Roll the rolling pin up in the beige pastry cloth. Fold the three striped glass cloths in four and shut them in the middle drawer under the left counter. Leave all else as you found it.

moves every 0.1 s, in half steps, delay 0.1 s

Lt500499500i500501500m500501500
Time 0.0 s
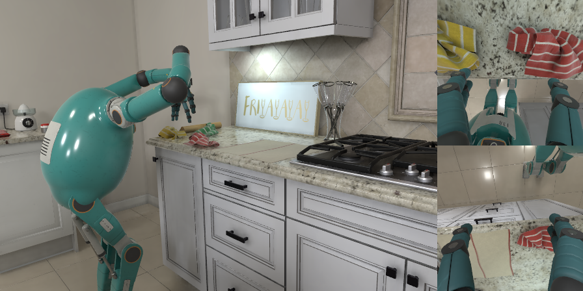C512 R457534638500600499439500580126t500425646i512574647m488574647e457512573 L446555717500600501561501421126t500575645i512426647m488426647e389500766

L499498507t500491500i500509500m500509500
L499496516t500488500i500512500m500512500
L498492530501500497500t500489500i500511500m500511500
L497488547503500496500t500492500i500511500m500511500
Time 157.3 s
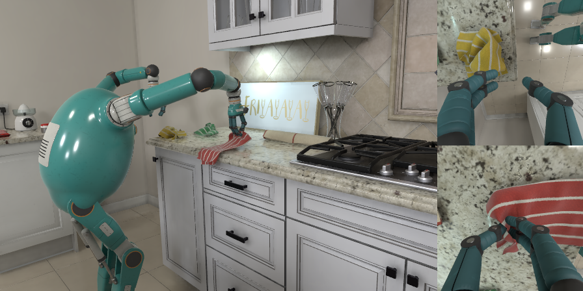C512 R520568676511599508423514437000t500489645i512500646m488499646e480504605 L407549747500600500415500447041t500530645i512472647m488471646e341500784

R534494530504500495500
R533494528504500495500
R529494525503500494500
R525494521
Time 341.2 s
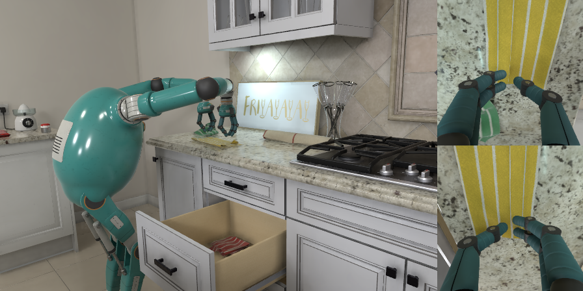C512 R506570683502600505584495555009t500486644i512513645m488513645e485513609 L478572727506600499415505448012t500515645i512486646m488485646e409511766

R491526500497500495500t500502500i500498500m500498500 L503528492507502501500
R496528500498500496500t500496502i500503501m500502501 L500530496504502500500
R500530500t500498501i500502501 L499530498
R500524500m500502501 L500524500
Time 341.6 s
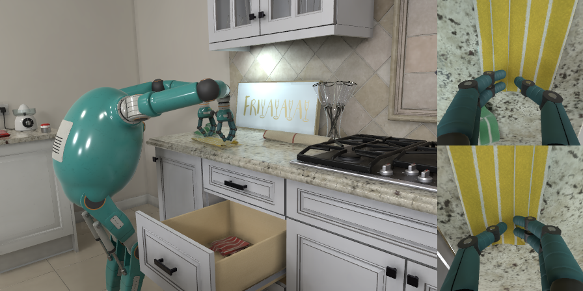C512 R504576683505600504583494555011t500486645i512513646m488513646e485515609 L478578725506600503414506450013t500516645i512485646m488485646e411513763

R500516500 L500516500
R498508501 L500508500
hold
R500502500
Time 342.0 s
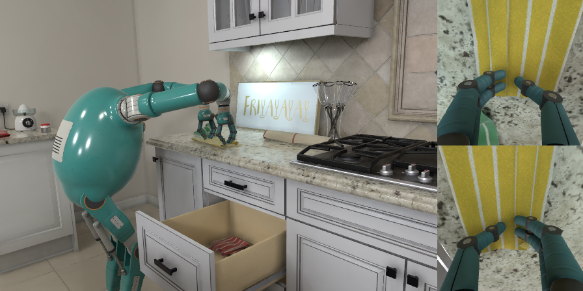C512 R504579683505600504583494555013t500484645i512515646m488515647e485516609 L478581725506600503414506450013t500516645i512485646m488485646e411515763

hold
L500502500
R500504500t500499501 L497504499
L495506498
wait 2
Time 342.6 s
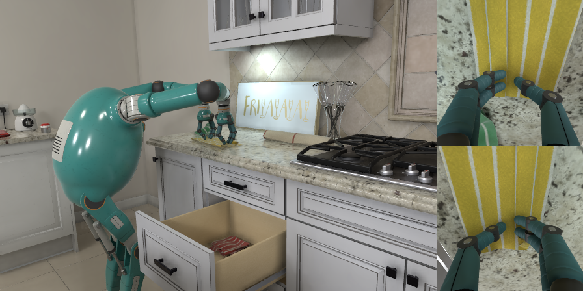C512 R504579683505600504583494555013t500485645i512515646m488515647e485516609 L478581725506600503414507450013t500515645i512485646m488485646e411515764

hold
R503504501t500489501i500508500m500509500 L501504502499500503500t500511500i500491500m500491500
R506504503498500501500t500478500i500517500m500517500 L504504503t500522500i500480500m500480500
R506504503t500466499i500524500m500524500 L506504503t500532499i500468499m500468499
R506504503t500463497i500522500m500522500 L506504503499500503500t500536498i500465498m500465498
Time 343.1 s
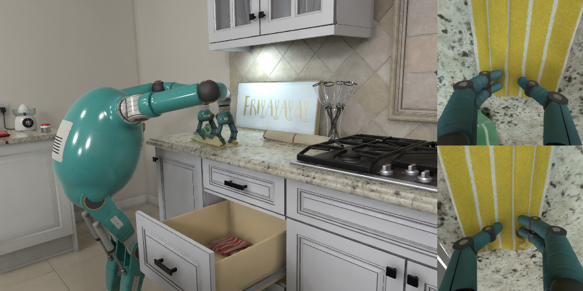C512 R505579684505600503583494555033t500474645i512524647m488525647e486516610 L478581725505600503414506450033t500525645i512475646m488476646e411515763

R505506502499500503500t500469497 L504504503t500531497i500481499m500478499
R505504502t500480497 L505504502t500521497i500497500m500496500
R506502503t500491499 L506502503t500510498i500506501m500506501
R506500503t500499500 L505502504500500500500t500502500m500508501
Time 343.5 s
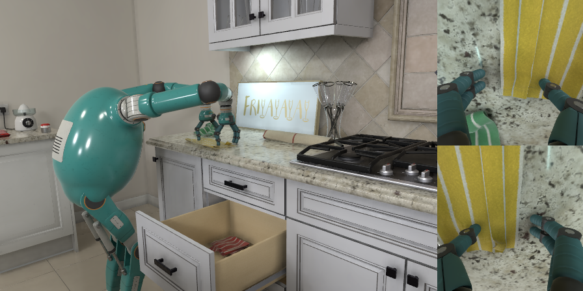C512 R506580684503600502584496555085t500440642i512542647m488542647e486517611 L480581726504600502414504450091t500560642i512452646m488451646e412516762

R505500504t500509502 L505502504t500496502
R505500504500500500500t500513503 L506500503498500501500t500492502
R506500503t500514503 L506500503t500489502i500501500
R506502503t500513502 L506502503t500488502
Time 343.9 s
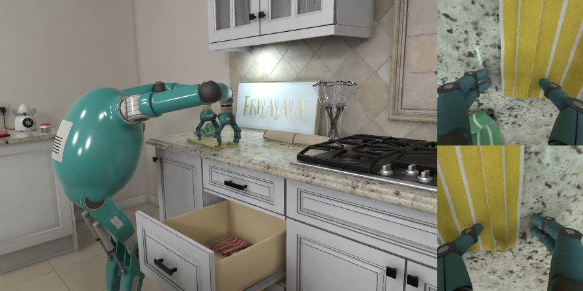C512 R507579685503600502584496555079t500446644i512542647m488543647e487517612 L481581727503600501414503450083t500557643i512456646m488457646e412517762

R506502503500500500500t500512501 L506502503t500489502
R507504505t500510501 L506502503t500490501
R509504504t500507501 L507502505t500492501
R508504503 L507502505t500493501
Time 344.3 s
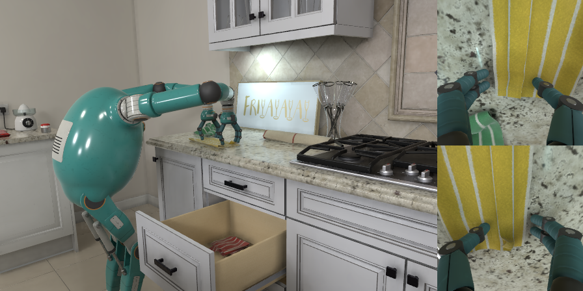C512 R508579686502600502584497555068t500457646i512542647m488543647e487517614 L482581727503600501414503450072t500546645i512456646m488457646e413517761

R506504503 L509502504
R506506503t500502500 L509504504
R506506503 L509504504t500499500
R506506503t500501500 L506504503
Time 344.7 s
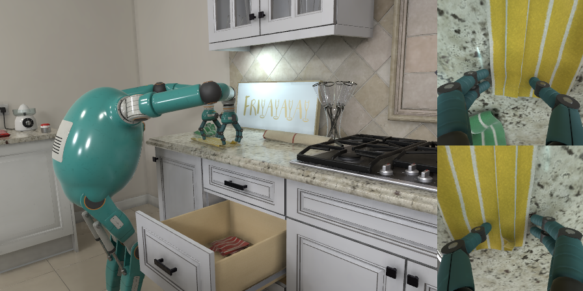C512 R509579686502600502584497555066t500459646i512542647m488543647e487517615 L483581728503600501414503449068t500542646i512456646m488457646e413518760

Rt500500499
Lt500501500
R503504501t500499500
hold
Lt500501500
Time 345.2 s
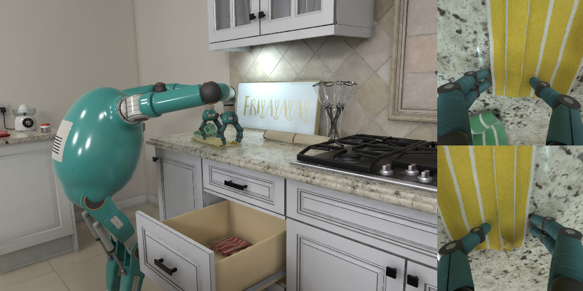C512 R510579687502600502584497555068t500458645i512542647m488543647e488518615 L483581728503600501414503450068t500542646i512456646m488457646e413518759

R504502498
R504498500t500499500 Lt500501500
R508496498
R508494498 Lt500501500
R510494493 Lt500501500
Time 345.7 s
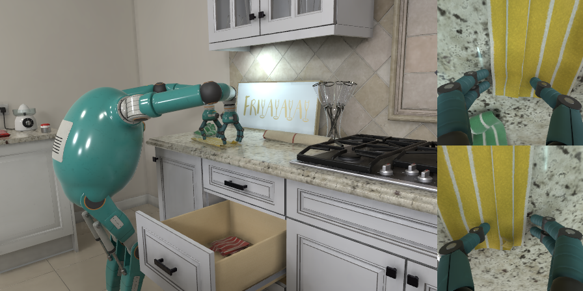C512 R511579687503600502583496555069t500456646i512542647m488543647e487518615 L483581729503600501414503450069t500543645i512456646m488457646e413518759

R514498488 Lt500502500
R518500483e497490495
R519502481498500501500e496490493
R517500482e497500490
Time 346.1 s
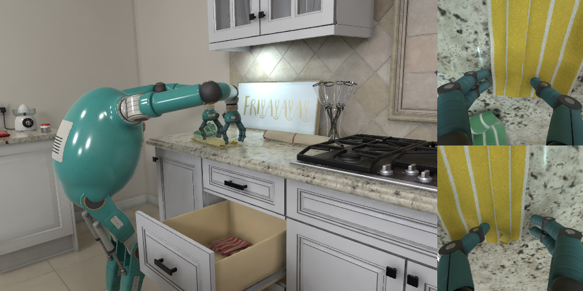C512 R514578684503600502584496555069t500456646i512542647m488543647e487517614 L483581729503600501414503450070t500544645i512456646m488457646e413518760

R518500483 Lt500502501
R518500491
R517502498
R519502506
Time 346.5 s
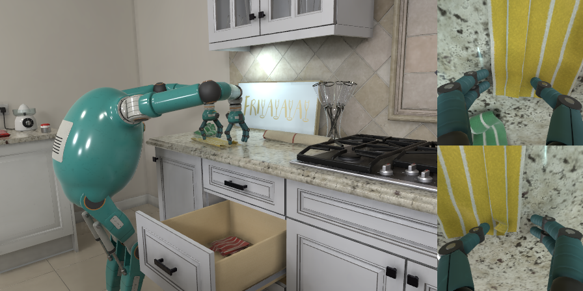C512 R517578681503600502584497555069t500456646i512542647m488543647e487517613 L484581729503600501414503450070t500544645i512456646m488457646e413518760

R522502511
R522502516
R519502519
R516502521
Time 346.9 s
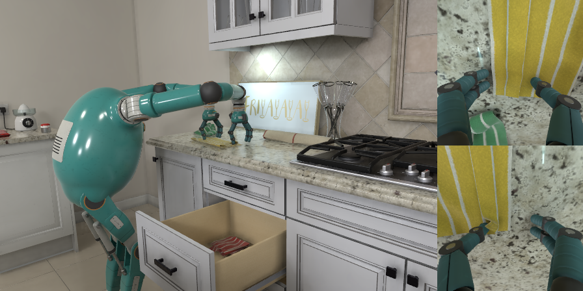C512 R522578683503600502584497555069t500456646i512542647m488543647e488518616 L484581729503600501414503449070t500544646i512456646m488457646e413518760

R511502521
R504502520
R497500520
R491500521
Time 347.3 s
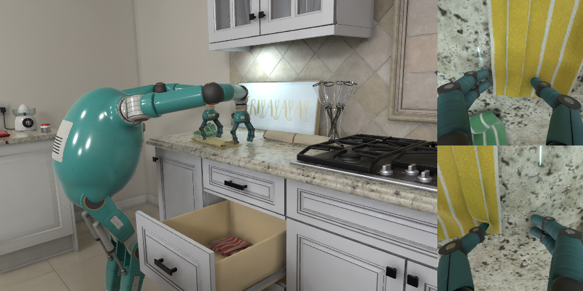C512 R525578687503600502584497555069t500456646i512542647m488543647e489519621 L484581729503600501414503449070t500544646i512456646m488457646e414518760

R487502523
R487502523 Lt500502499
R489500522
R490500519
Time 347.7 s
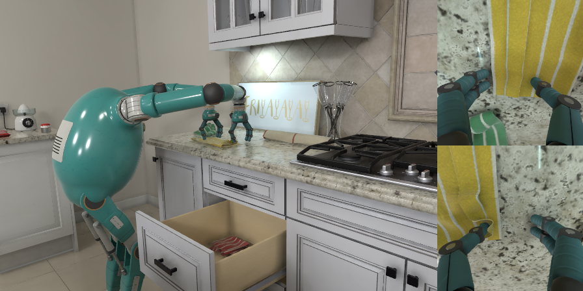C512 R522579692503600502583497555069t500456646i512542647m488543647e490519624 L484581729503600501414503449070t500544646i512456646m488457646e414518760

R491500516 Lt500501500
R490500515
R491500514
R496502509 Lt500501501
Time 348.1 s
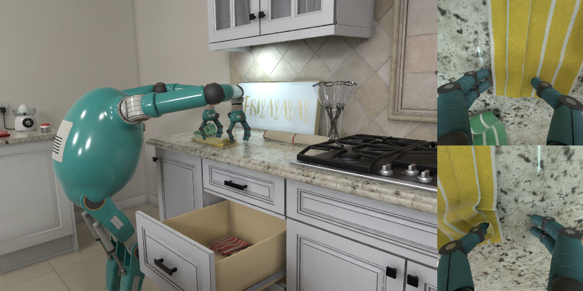C512 R520578696503600502583497555069t500456646i512542647m488543647e490519627 L483581729503600501414503450071t500545645i512456646m488457646e414518760

R498502505
hold
R498500501
hold
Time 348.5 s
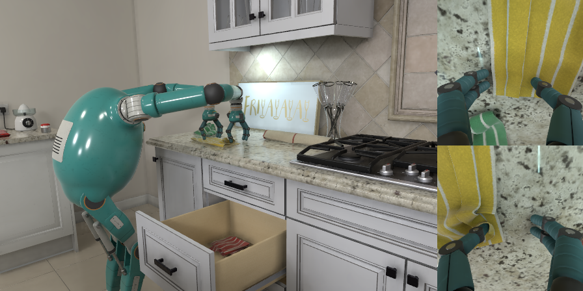C512 R519579697503600502583497555069t500456646i512542647m488543647e490519628 L483581729503600501414503450070t500544645i512456646m488457646e413518760

Lt500501500
Rt500504500i500496500m500496500
R499500498t500505500i500495500m500495500
R498500496499500503500t500505500i500495500m500495500
R497500495t500505500i500495500m500495500
R495500496499500503500t500505500i500495500m500495500 Lt500500501
